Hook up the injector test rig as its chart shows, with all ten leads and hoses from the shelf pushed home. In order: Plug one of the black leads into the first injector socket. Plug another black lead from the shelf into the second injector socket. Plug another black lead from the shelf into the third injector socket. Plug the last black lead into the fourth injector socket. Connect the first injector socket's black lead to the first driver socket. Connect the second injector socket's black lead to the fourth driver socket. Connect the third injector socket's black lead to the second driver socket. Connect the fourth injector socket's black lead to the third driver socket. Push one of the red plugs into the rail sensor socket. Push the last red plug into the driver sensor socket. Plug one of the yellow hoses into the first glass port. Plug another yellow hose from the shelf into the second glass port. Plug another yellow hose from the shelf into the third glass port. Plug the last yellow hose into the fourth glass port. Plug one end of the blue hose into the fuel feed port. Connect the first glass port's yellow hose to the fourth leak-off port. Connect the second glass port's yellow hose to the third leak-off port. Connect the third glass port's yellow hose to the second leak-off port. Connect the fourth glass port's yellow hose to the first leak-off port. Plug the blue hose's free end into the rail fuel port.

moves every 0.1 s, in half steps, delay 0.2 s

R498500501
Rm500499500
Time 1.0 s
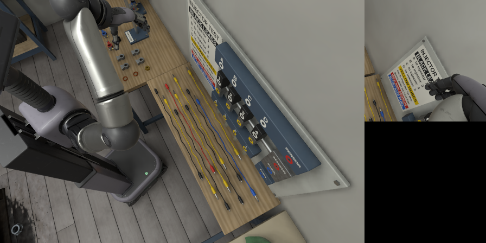C566 R453611366500600500569500572081t513490603i518589604m503590605r489590602e452618296

Ri498500500m500484499r500491501
R497498502i496500500m500463488r500464495
Ri496500500m501452468r502446473
Ri497500500m502463463r502456456
Rm502483472r502479460
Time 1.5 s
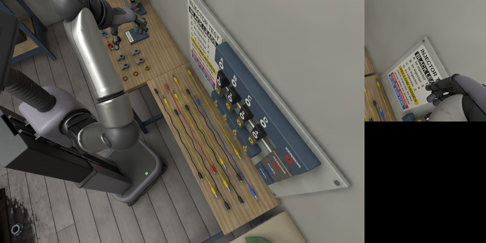C566 R453611366500600500569500572074t513490603i515589604m503563600r489567602e452618296

hold
R498500501m500499494
Rt500501500m500500496r500500497
R500510503t500509501i500492501
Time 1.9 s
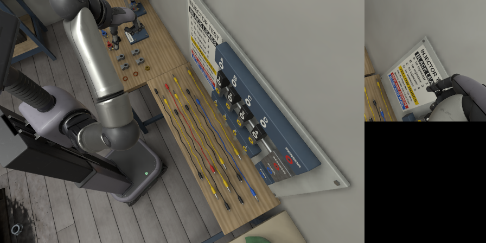C566 R453611366500600500569500572060t513490603i513589604m505537566r491534558e452618296

R500526507499502498500t500513501i500489501
R504552512492506493500t500515501i500487501
R509578518485512486500t500513500i500487500
R511598524477518480500t500513500i500487500
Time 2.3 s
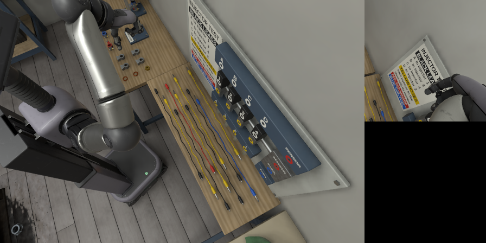C566 R453614367500600500569500572046t513499604i513580605m505537563r491534556e453618295

R511610527475522477500t500513500i500488500
R510616530473524475500t500512500i500488500
R512618529473524475500t500509500i500489500
R512620526473522475500t500508500i500495500
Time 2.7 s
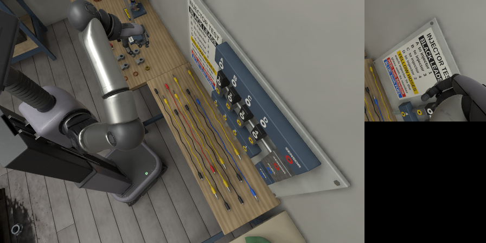C566 R456631370511598486577500564023t513515605i513564605m505537563r491534556e455620296

R510618523473522475500t500503500i500495500e495486549
R509612521475522477500i500499500e490480556
R506602518476520478500t501511497i501487497m500500499r500500499e479472561
R505584514481516482500t500501500i500499500m500500499r501500500e479476559
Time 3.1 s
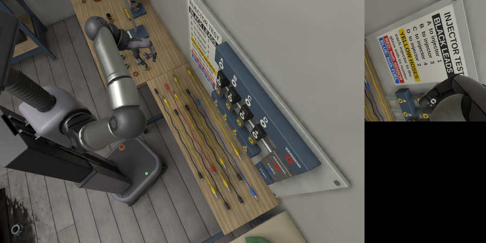C566 R458651374522592468585498553011t513523605i513556605m505537563r491534556e455619304

R504562509486512488500t501512496i502488496m500500498r500500499e485486546
R502538506492508493500t499496501i499505501m500500501r500500501
Rm500500501
hold
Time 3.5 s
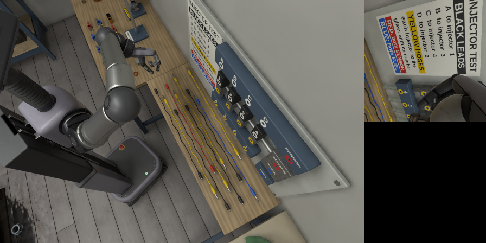C566 R460665376528585455589494545000t513530603i514548603m505537561r492534555e452615313

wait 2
Rr500500499
hold
R497498502
hold
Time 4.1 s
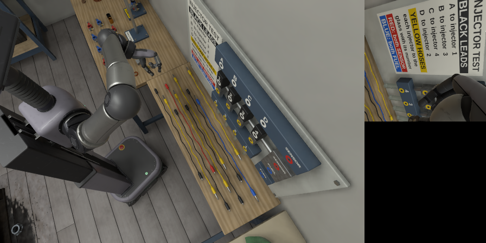C566 R460667376528585455590494544009t512524604i513554605m505537563r492534555e452615315

hold
R497498502
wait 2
B500499498
B498495489
B495489474
B492481456
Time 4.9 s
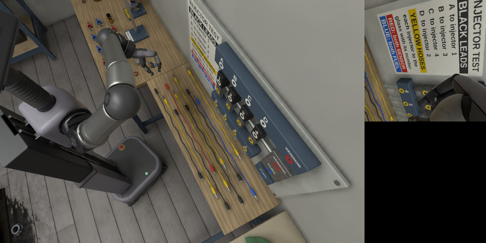C566 R460667376527585455590494544009t512524604i513554605m505537563r492534555e452615315

B490475443
B488472435
B488471433
B489473436
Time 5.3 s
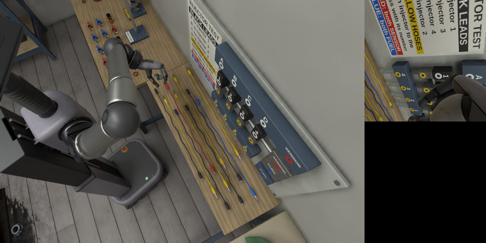C566 R468667358522585452594494533009t512524604i513554605m505537563r492534555e453615298

B490477446
R496498505499500498500 B493483460
B496491478
hold
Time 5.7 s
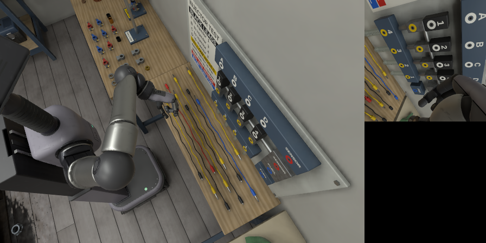C566 R477667326513585449599494515009t512524604i513554605m505537563r492534555e451615271

hold
hold
hold
hold
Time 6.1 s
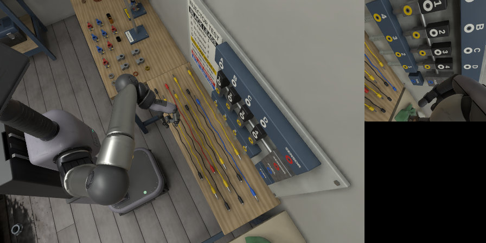C566 R477666320511584448599494512009t512524604i513554605m505537563r492534555e450615266

hold
hold
hold
R500516497499500498500
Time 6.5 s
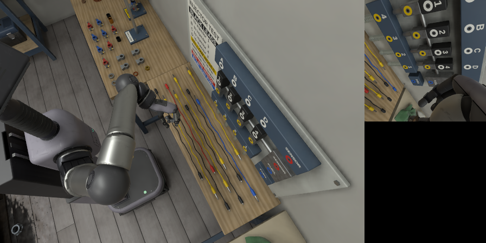C566 R477666320511585448599494512009t512524604i513554605m505537563r492534555e450615265

R500536490496500495500e498496507
R495572486489502486500e497490532
R484598489482504476500e490482573
R477620490475504471500e493488613
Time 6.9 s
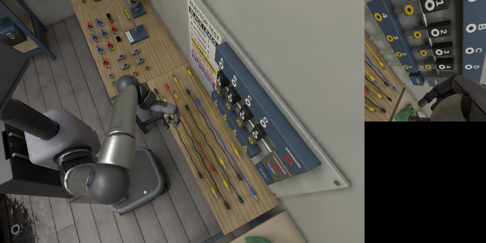C566 R478669319512584447599493512009t512524604i513554605m505537563r492534555e450615266

R474626489473504468500e490498643
R481628482474498469500e495518652
R489626476475492474500e506544641
R506622465482482486500
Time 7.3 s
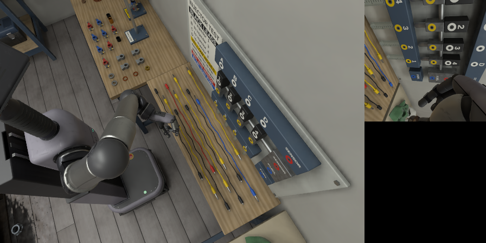C566 R475688316523574437597479511009t512524604i513554605m505537563r492534555e449613282

R522616453488474497500
R540604444496470511500
R554592436499468521500
R566576432501472532500
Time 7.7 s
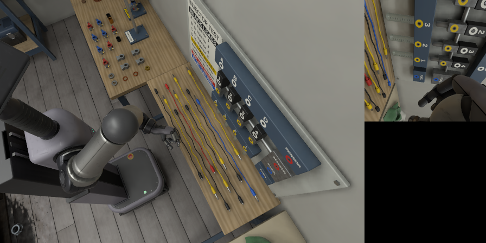C566 R476709311537562431593470522009t512524604i513554605m505537563r492534555e451622302

R573564427502476536500
R577554429502482536500
R572548433503484533500
R556538448501490524500
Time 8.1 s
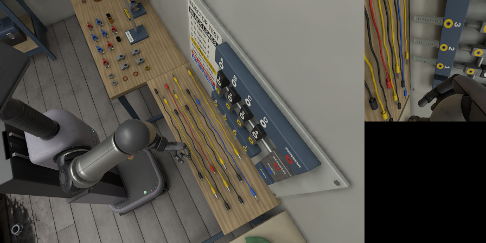C566 R487724299538568437591485538009t512524604i513554605m505537563r492534555e458626294

R534528462501494514500
R515516481
hold
hold
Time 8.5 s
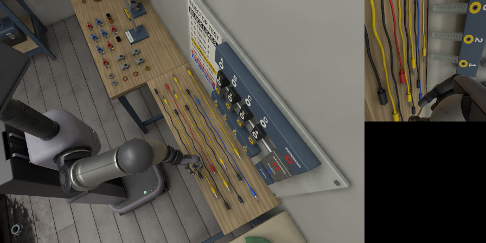C566 R497732289530574440590499544009t512524604i513554605m505537563r492534555e460627283

R498498501500500500500
hold
hold
R499510506
R500526510t501509498i501492498m500500499e516526505
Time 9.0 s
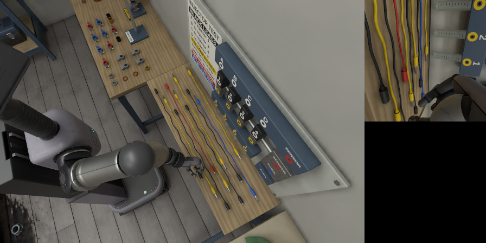C566 R498733288530574440589500545009t512524604i513554605m505537563r492534555e461627282

R502550516t500502500i500499500m499500500
R503570518t501512497i501489497m500500499r500500499
R506576511t500498501i500503501m500500501r500500501
R506570501t500497501r500500501
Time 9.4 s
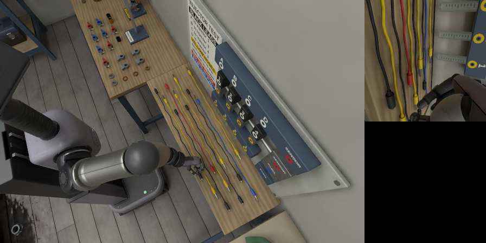C566 R499738289530574440589500545003t513528604i513550604m505537562r492534555e463631283

R505552494i499506502r500500501
R504534492
R501516494m500500499
hold
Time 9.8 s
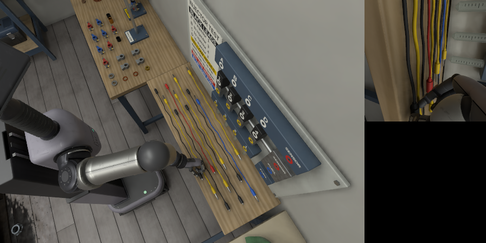C566 R500750290530574440589500545005t513527604i513552605m505537563r492534556e468643287

hold
hold
Rt501505500i501495500
hold
Ri501494500
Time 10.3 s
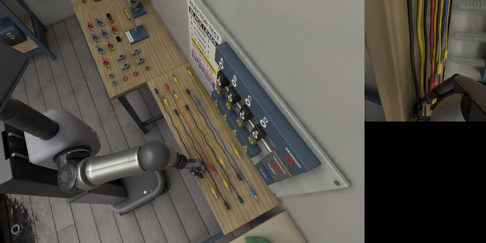C566 R500750289531574440589499545005t512527604i513552605m505537562r492534556e469644287

Rt501506498i501493498
Rt501513496i502487496m500500498r500500498
Rt502518494i503481493m500500497
R498506497t502518494r500500497
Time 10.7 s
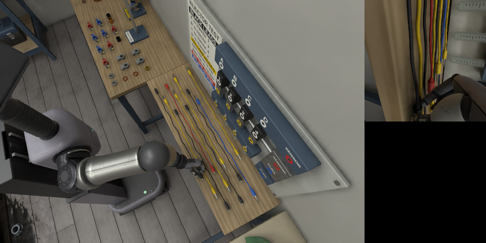C566 R500750290531574440589499545003t512528605i513551606m505537562r492534556e469644287

R498496497m500500497
R499480498500498503500r500500498
R500456510500492503500m500500497r500500498
R502432526501482502500t502515495i503484494r500500498e477436483
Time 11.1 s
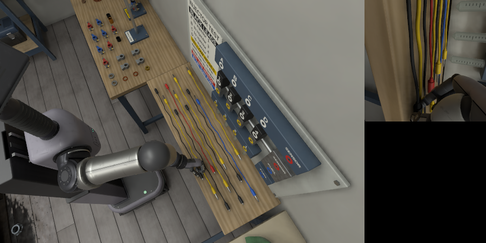C566 R500750290531574440589499545001t512530605i513551606m505537559r492534553e469644287

R505414546501472502500t501510497i502488496m500500497r500500498e467422483
R508406560501462502500t502509498i502490497r500500498e458416481
R511402567500458503500m500500498r500501498e449414483
R509402568500456503500t502510497
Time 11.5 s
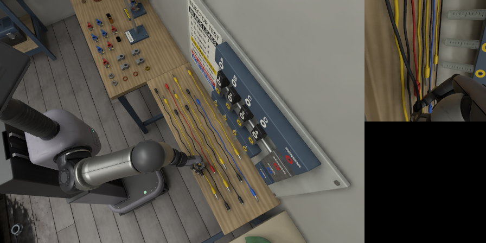C566 R501741293535575444585500553002t512529605i513550606m505537556r492534551e465635284

R509404571501456502500t501510497r500501499
R508406574501454502500
R510408576501454502500
R511410577501456502500
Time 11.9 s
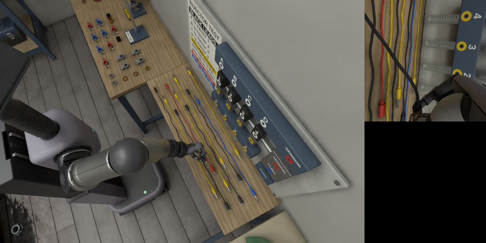C566 R503724305547576454569501573002t512529605i514550606m505537554r492535549e456620282

R509412578501456502500
R508414580500456503500
R508416580500454503500
R506418578501456502500
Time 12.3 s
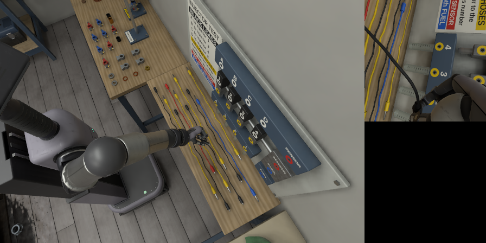C566 R506709319557577469547501588002t512529605i514550606m505537554r492535549e446611279

R507422575501456502500
R504424572501456502500
R504430568501454502500
R500434563501454502500
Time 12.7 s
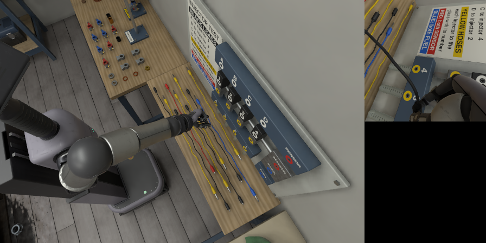C566 R507695333562577485521502598002t512529605i514550606m505537554r492535549e441607278

R497440555501456502500
R492444549501456502500r500501499
R488448544501456502500
R487452540501456502500e524520479
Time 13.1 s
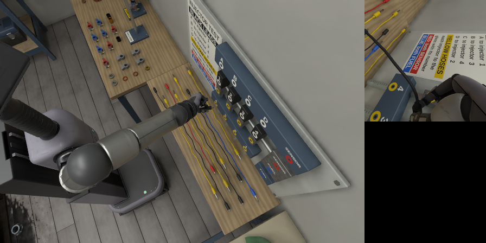C566 R508683344562578503494501600002t512529605i514550606m505537554r492535549e442608274

R493458538501458502500
R501462537501462502500
R511472534501470502500
R516482528501482502500t502510497
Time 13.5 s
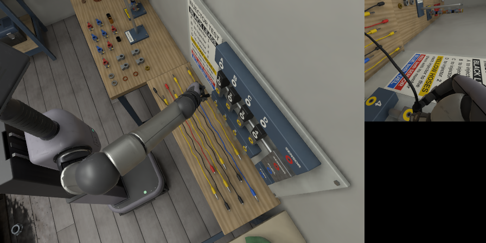C566 R506675352559579519468501595002t512529605i514550606m505537554r492536548e446611270

R513490518t502511497
R506496508500496500500t502510497
hold
R497498502
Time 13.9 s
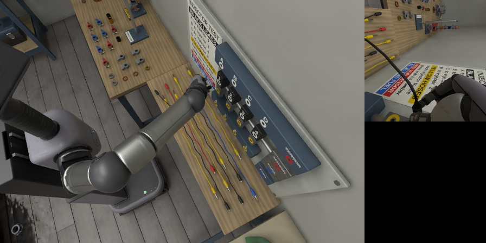C566 R509671357555579527456500590002t512529605i514550606m505537554r492536548e450614272

hold
hold
R506498508502502496500
R516498515502502493500
R525498519504502492500
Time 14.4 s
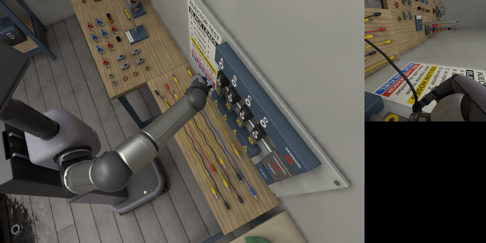C566 R509671357555579528455500589002t513529605i514550606m505537554r492536548e451615272

R526500518
R520500513
R513500508
R506498505509500506500
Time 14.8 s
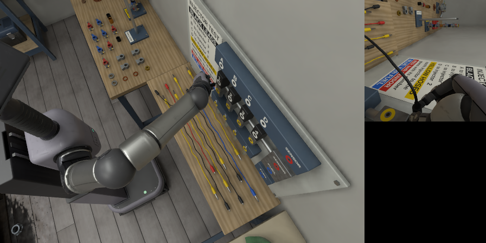C566 R513671360558577529456500590002t513529605i514550606m505537554r492536548e453616274

R504498502524500512500t500511497
R507502500536500518500t500512496i501489496
R508502497540500520500t499514495i501487495m500501499
R508502497541500521500t499515495i502485495
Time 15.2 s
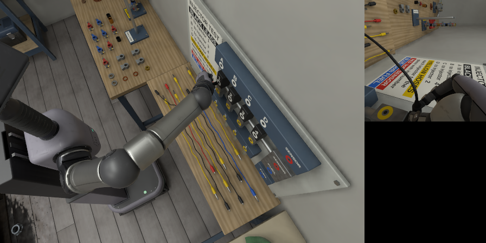C566 R514671361556577532456494589002t514529605i514550606m505537554r492536548e455619273

R506500498543500520500t499516494i503483494
R504500499534500515500t499517493i503482493m500500499r500500499
R504500499
hold
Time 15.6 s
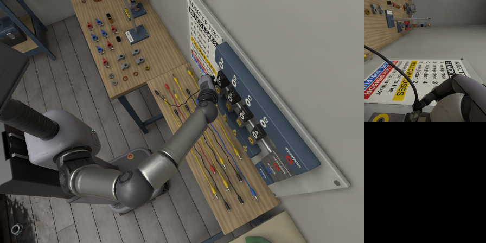C566 R515671361546573551458468585002t514530605i513551606m506538553r492536548e462631263

Ri503482493
hold
Rt499518493i503481492
R502500503491500494500t501527488i506473487
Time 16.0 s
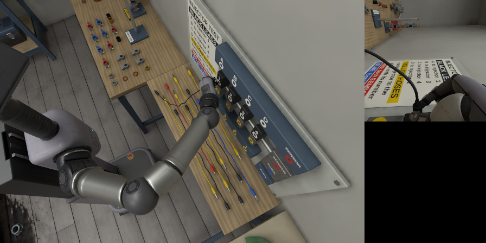C566 R515671361544570557459459582002t514530605i513550606m506538553r492536547e463635260

R504500505478498487500t501530485i506470484
R505498506465496481500
R506498508459494479500
R508498507459494479500
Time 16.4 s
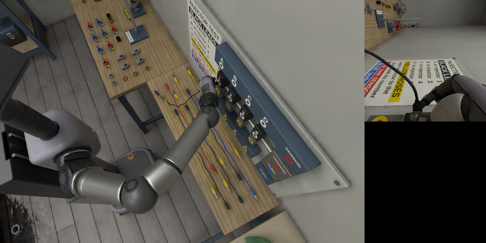C566 R515671361546571554457464583001t514530605i513550606m506538553r492536547e463633262

R508500507459494479500
R509500508459494479500e468452570
R509500508457494477500
R510498507467496483500
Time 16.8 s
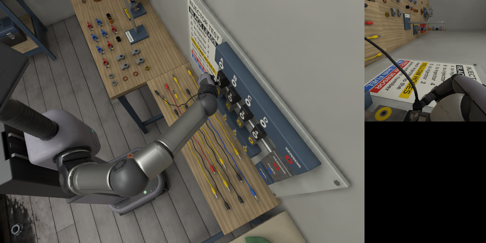C566 R515671361553576538451490587001t514531604i514550606m506538553r492536547e458623271

hold
R511500504492500496500
R510502503
hold
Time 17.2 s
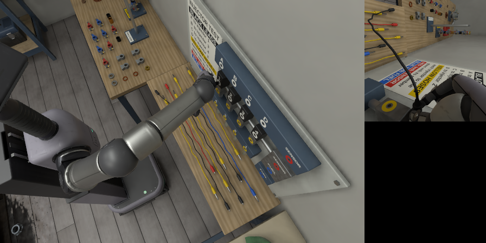C566 R516671361559577525448512585001t514531604i514550606m506538553r492536547e454618281

hold
R510502503515502506500
R511504502528500514500
R513504500539500518500t499529485i505469483
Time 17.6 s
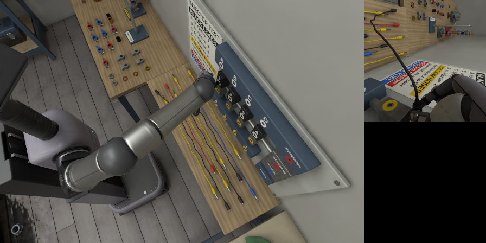C566 R516671361560577524448514585001t514531604i514550606m506538553r492536547e453617281

R514504499540500520500
R513504500543502520500
R511504502543500520500
R510504503543500520500
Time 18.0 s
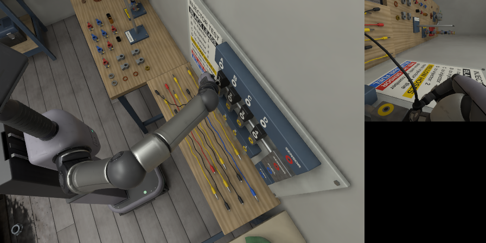C566 R516671361552576538448493585001t514531604i514550606m506538553r492536547e458623273

R510504503537500519500
R509502506515502506500
R507500510488502494500
R506498511468500484500
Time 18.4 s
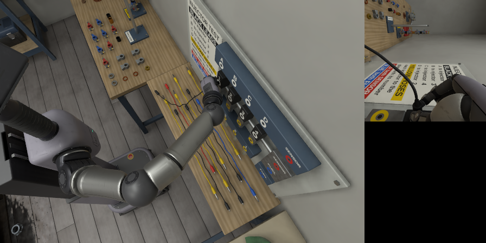C566 R517671361543570556450466580001t513531604i514550606m506538553r492536547e464634264

R507498512460500480500
R506500511459500479500
R506500511457502477500
R507500510457502477500
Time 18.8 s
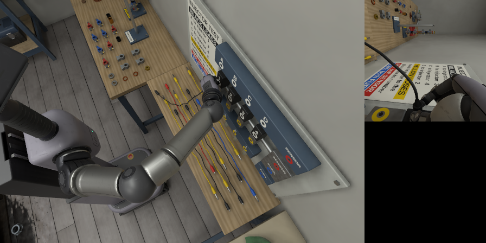C566 R517671361547574548449479583001t513531604i514550606m506538553r492536547e462629268

R508502511459502479500
R509502508471502485500
hold
hold
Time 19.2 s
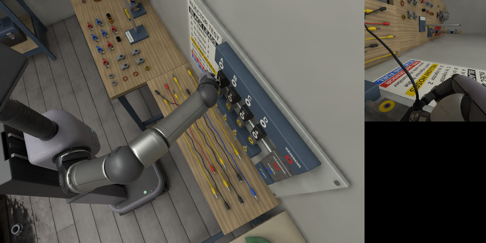C566 R517671361557577529448506585001t513531604i514550606m506538553r492536547e456620278

hold
Rt500527487i505470484
R505500504500500500500t499514495i501485494
R501500502t500499500i501500500
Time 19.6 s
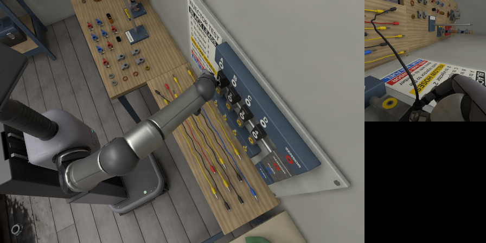C566 R517671361560576524449513585001t513531604i514550606m506538553r492536547e454618281

R501500502t500498500i501502500
R498496501t500497500i501502500
R488484497t500497500i500503500
R476468485500502500500t499495500i499503499m500499503r500499502
R489466453506512498500m500500505r500498505
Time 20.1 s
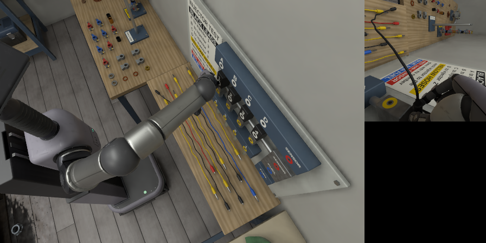C566 R517671361560576524449513585005t514528604i514553606m506538553r492536547e454618281

R513476418514526495500t499498500i499500499m500500505r500498507
R535502398519536495500m500500505
R543528395521540494500m500500502r500500504
R539556405519542495500m500500502
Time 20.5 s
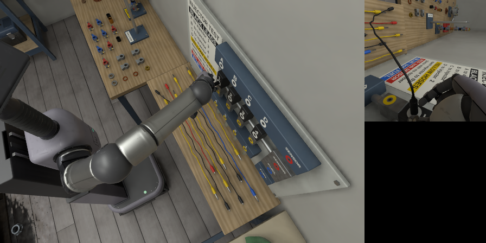C566 R516666355562575522455511588010t513524604i513556605m506537557r492534551e450614274

R530578414516542495500m500500502
R524594422515544494500r500500501
R519602425514544495500
R517604427511544494500m500500501
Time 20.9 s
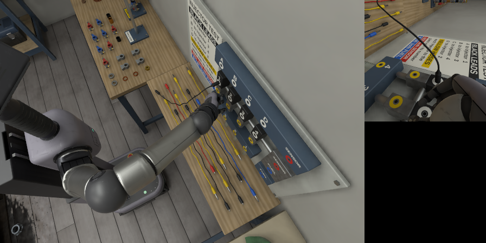C566 R523674337569571515478501597009t512524604i513555605m506537560r492534555e449616260

R517600429509546496500m500500501e524544469
R515594434509546496500e526546478
R516592435508546497500e528546484
R516584438505546496500e528542497
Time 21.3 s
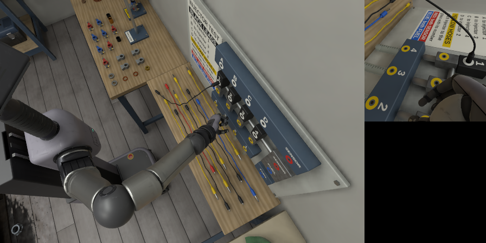C566 R527692323573568501504493600009t512524604i513555605m506537561r492534555e453623253

R517578439502546499500e528538507
R516572442501548502500
R519564445501548502500
R522556450501548504500
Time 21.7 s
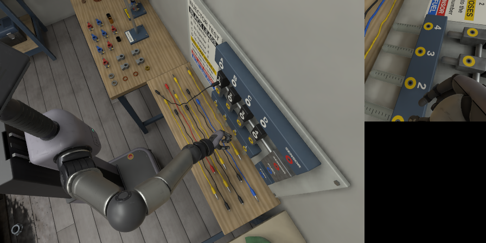C566 R530707311572567483531490594009t512524604i513555605m506537562r492534555e457630252

R523550455499546506500
R524544459499546508500
R524540462500546510500e522516546
R525536463500546510500
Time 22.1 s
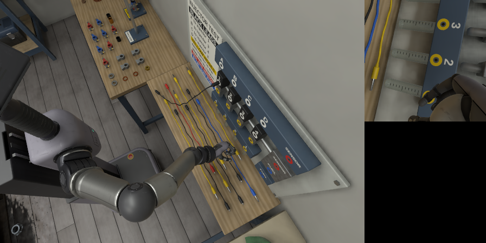C566 R534718301563569464557490581009t512524604i513555605m506537562r492534555e462634257

R527534462498544511500
R528534461498542511500
R528534461500540510500
R523532465500532507500
